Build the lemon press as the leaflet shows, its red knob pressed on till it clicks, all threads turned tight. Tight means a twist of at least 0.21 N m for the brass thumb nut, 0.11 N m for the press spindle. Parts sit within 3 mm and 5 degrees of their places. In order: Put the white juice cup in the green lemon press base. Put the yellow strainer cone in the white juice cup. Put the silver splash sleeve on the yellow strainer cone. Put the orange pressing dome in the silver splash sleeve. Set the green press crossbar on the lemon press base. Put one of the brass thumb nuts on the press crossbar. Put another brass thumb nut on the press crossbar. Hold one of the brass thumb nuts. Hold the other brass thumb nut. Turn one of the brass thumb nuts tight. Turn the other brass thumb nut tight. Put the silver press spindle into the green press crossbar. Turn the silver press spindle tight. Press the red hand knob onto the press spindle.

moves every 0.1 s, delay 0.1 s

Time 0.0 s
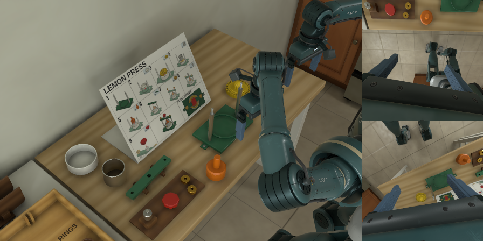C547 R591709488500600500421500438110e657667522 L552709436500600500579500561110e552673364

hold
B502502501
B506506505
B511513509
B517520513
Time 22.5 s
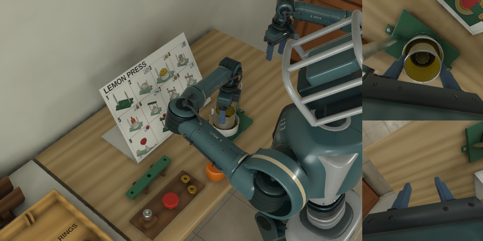C547 R590751568500600500423500437055e662707549 L541773511500600499532501595076e501711448

L500503500
hold
hold
L500502500500500500512
hold
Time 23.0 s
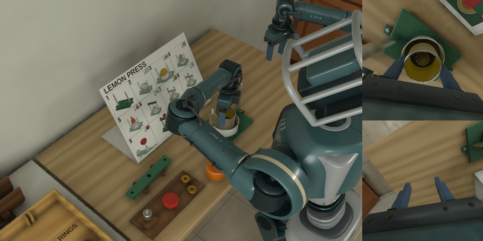C547 R590751568500600500423500437055e662707549 L541776511500600499532501595076e501711448

hold
hold
hold
L500499500
L500496500
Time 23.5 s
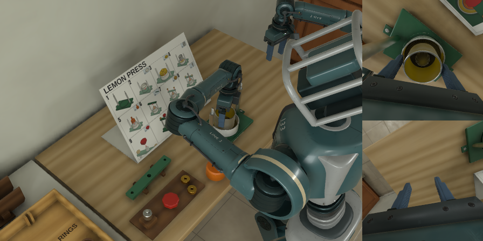C547 R590751568500600500423500437055e662707549 L541776511500600499532501595088e501712448

L500490500
L500484500
L500478500e501485499
L500470495500502500500
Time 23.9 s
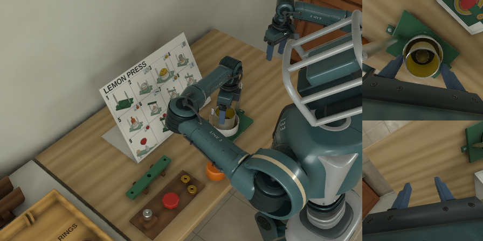C547 R590751568500600500423500437055e662707549 L541771511500600499532501595088e501710448

L501462486500506500500
L501463472500508499481
L500471459500509499500
L498481451500509500469
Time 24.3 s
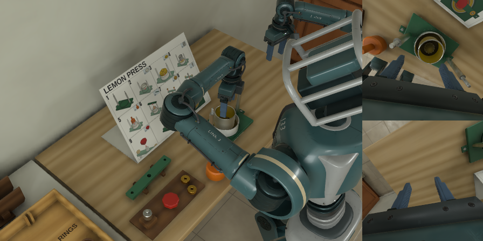C547 R590751568500600500423500437055e662707549 L541756502500600500541500591078e498701443

L495491447500510500500
L492501447499510500485
L488510447499509500500
L486517450499509500500
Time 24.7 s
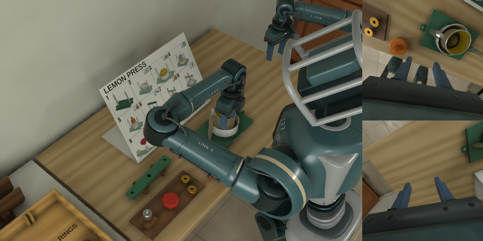C547 R590751568500600500423500437055e662707549 L539753480500600500554500584050e488698427

L485523453499510500500e482513457
L488526461499509500500e487514464
L492525475499506500500e492514477
L496519487499504500500e496511489
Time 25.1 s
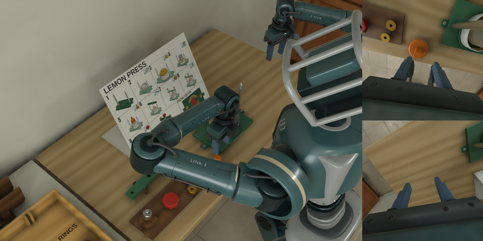C547 R590751568500600500423500437055e662707549 L533763461500600500564500577050e480704409

L499509496e498505496
Le499500499
hold
hold
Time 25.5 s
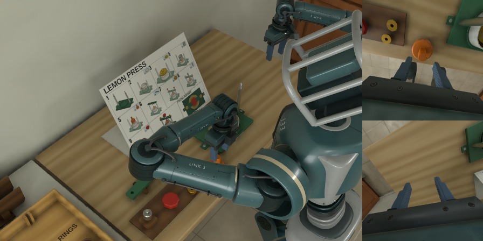C547 R590751568500600500423500437055e662707549 L532767459500600500566500575050e479707406

hold
hold
L499501500
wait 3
L498512501500499500500
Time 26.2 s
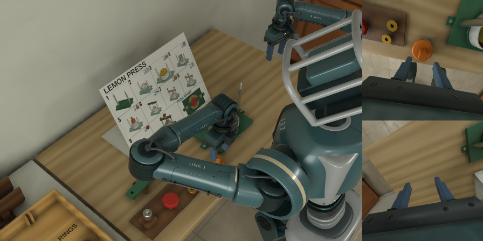C547 R590751568500600500423500437055e662707549 L532767459500600499566501575050e479707406

L496523501500498500500
L497524500
L499518500500500500460
L500510500500501500460
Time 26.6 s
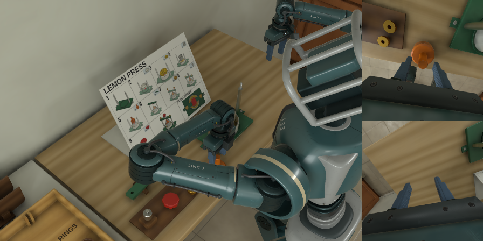C547 R590751568500600500423500437055e662707549 L531773460500600499565501576050e479711406

L500504501501502500460
L500500500501501500460
hold
L500500500
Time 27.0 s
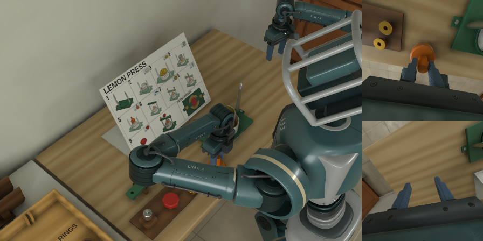C547 R590751568500600500423500437055e662707549 L531777460500600500566500575022e479713406

hold
hold
hold
L500494500
L501487502
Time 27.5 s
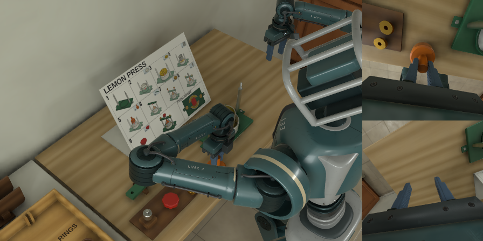C547 R590751568500600500423500437055e662707549 L531777460500600500566500575021e479713406

L504481508
L509477516
L514474527
L518471535
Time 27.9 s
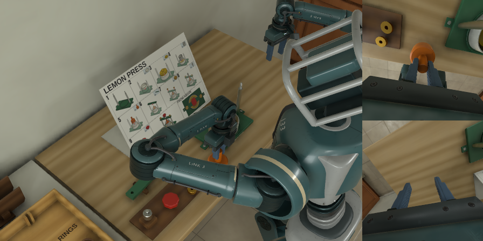C547 R590751568500600500423500437055e662707549 L533770463500600500566500575021e480709410

L519470538e518481539
L518471539e520480536
L515471540
L512470541
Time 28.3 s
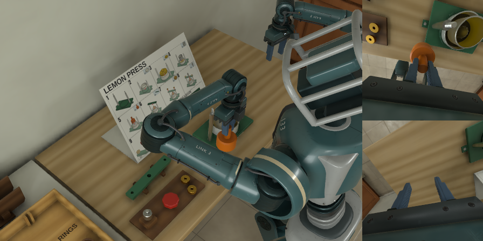C547 R590751568500600500423500437055e662707549 L541757479500600499566501575021e487701426

L507471543
L502475545
L496485545
L491495541
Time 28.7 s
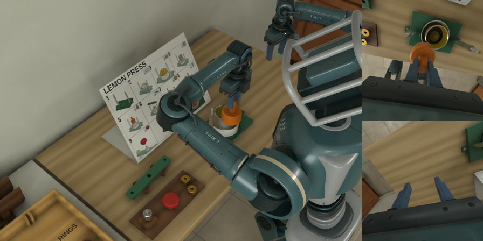C547 R590751568500600500423500437055e662707549 L544746495500600499566500575021e497696440

L491507529
L495515516
L497512506
hold
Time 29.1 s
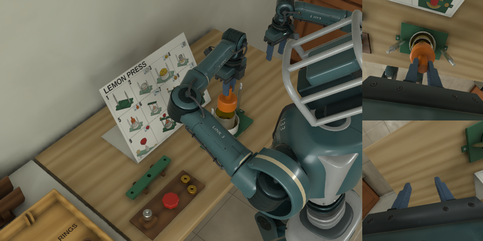C547 R590751568500600500423500437055e662707549 L542746511500600499566500575021e503698447

hold
hold
L499507499
L499514498
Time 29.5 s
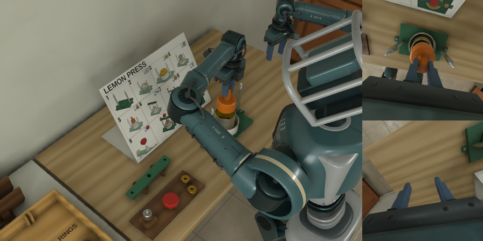C547 R590751568500600500423500437055e662707549 L541747511500600500566500575021e503699447

L499514498
L500511499
L500512500
L500515500
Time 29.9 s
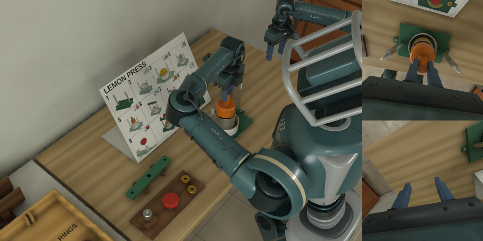C547 R590751568500600500423500437055e662707549 L541753511500600500566500575021e502701446

L500520500
L501523500
L501522500
L500518500
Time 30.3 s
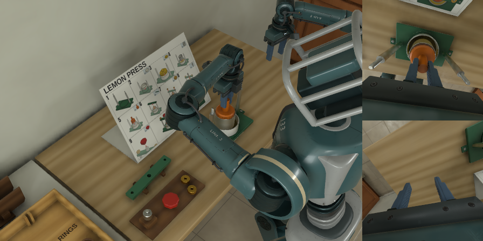C547 R590751568500600500423500437055e662707549 L541761511500600500566500575021e501706447

L500513500
L500508500
L500503500
L500503500
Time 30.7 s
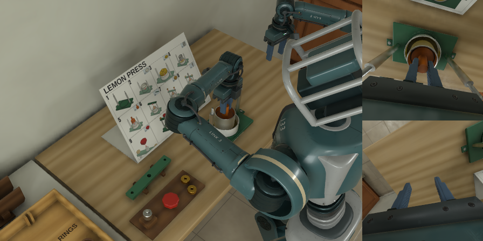C547 R590751568500600500423500437055e662707549 L541767511500600500566500575021e501709447

hold
hold
L500503500500500500519
hold
hold
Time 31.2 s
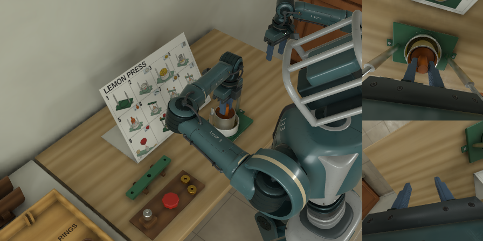C547 R590751568500600500423500437055e662707549 L541768511500600499566501575030e501709447

hold
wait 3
L500499500
L500496500
L500490500
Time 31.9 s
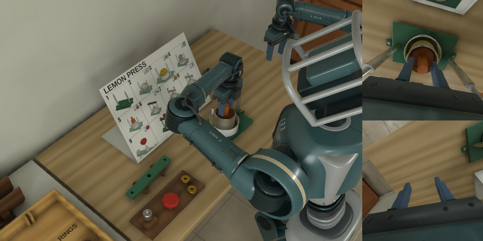C547 R590751568500600500423500437055e662707549 L541768511500600500566500575040e501709447

L500483500
L500477500
L495478502500497500500
L486485504500492500500
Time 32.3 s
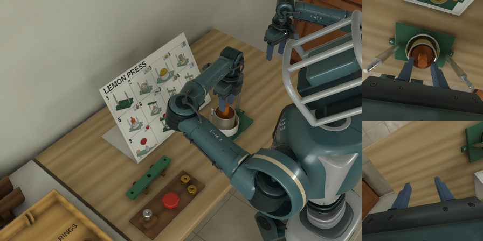C547 R590751568500600500423500437055e662707549 L541761511500600500566500575040e501706447

L475494504500487500500
L466501505500484500500
L463506502500482500503
L462510495500481500500
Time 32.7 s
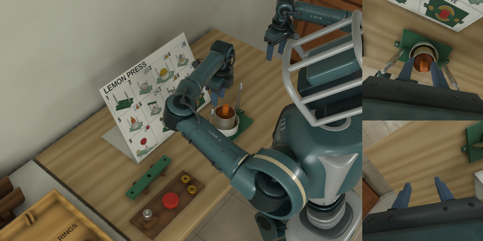C547 R590751568500600500423500437055e662707549 L531757513500600500552500586040e499704445

L464511487500480500504e484501482
L468512481500481500500
L471512476500481500503
L473512473499481500500
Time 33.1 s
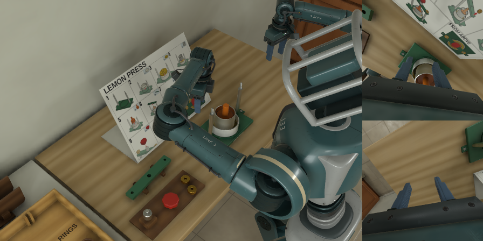C547 R590751568500600500423500437055e662707549 L517761509501600500528500596047e492705436

L475510471499481500504
L476510470500481500500
L477510469500481500500
L478509468500481500500
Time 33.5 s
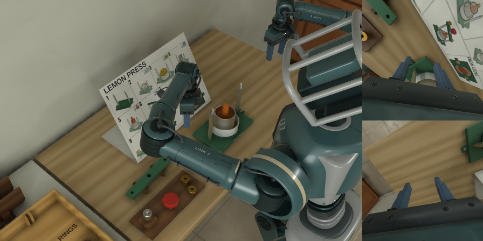C547 R590751568500600500423500437055e662707549 L506766497501600500499500600054e484707423

L478509468499481500500
L478509467499481500500
L479509467500481500503
L479508467500481500500e495499466
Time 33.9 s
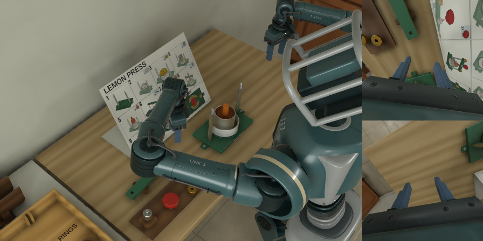C547 R590751568500600500423500437055e662707549 L495771481500600500467500594054e480709408

L479509467499481500500
L480510468499481500500
L480512468500481500500
L480513469500481500500
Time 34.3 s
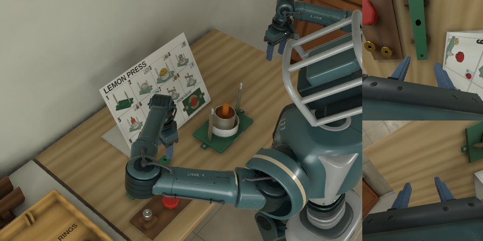C547 R590751568500600500423500437055e662707549 L486775467501600500441501581057e478710393

L484515474500483500500
L489515482500487500500
L494511490499492500500
L497505496
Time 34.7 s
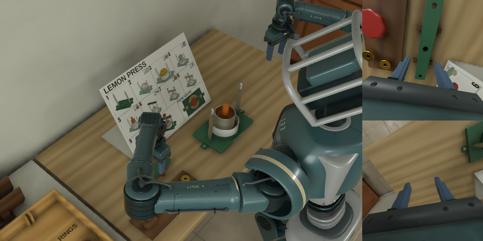C547 R590751568500600500423500437055e662707549 L479781456501600501423500563057e478713382

hold
hold
L499508501500501500500
L498516502500502500500
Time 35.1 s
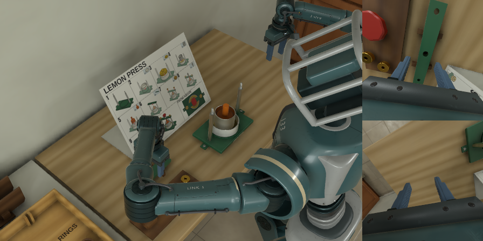C547 R590751568500600500423500437055e662707549 L478782455501600500421501561057e478713381

L498518502
L499515501500501500460
L500508500500499501460
L501502499500498500460
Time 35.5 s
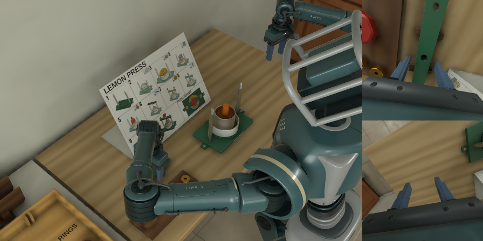C547 R590751568500600500423500437055e662707549 L477789456501600500422501563055e478716383

L500500500500499500460
L499500500500499500463
L500500500
hold
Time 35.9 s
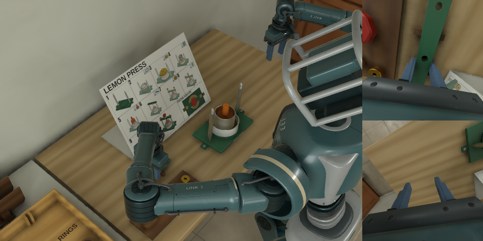C547 R590751568500600500423500437055e662707549 L477790456500600500421500561031e478717383

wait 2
L500494500
L501488501
L505481507
L510476514500501500500
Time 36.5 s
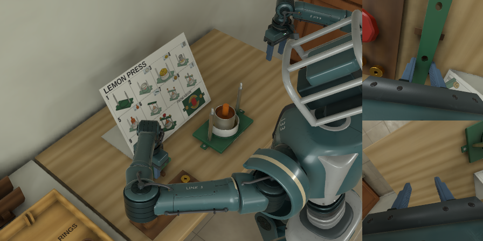C547 R590751568500600500423500437055e662707549 L477787456501600500421501561031e478716383

L517472524e499485521
L523470530500501500500
L525468533
L525469534
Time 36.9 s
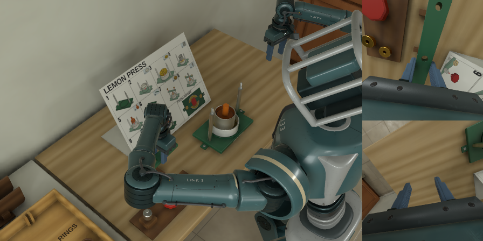C547 R590751568500600500423500437055e662707549 L484776465500600500421501562031e478710391

L525469534501501500500
L525470533
L526470533500501500500
L527471533500501500500e512483536
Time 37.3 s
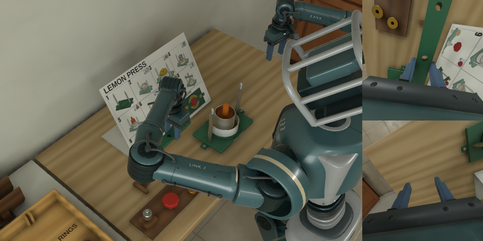C547 R590751568500600500423500437055e662707549 L494764478501600500422500563031e480705406

L529472534e515482536
L530474533500501500500
L532477533500501500500
L533479534
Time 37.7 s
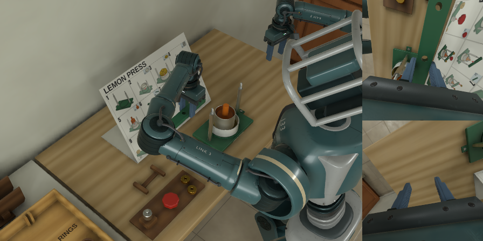C547 R590751568500600500423500437055e662707549 L508751494500600500423501564031e486698422

L534480533500501500500
L535481533501502500500
L534484532
L532488531
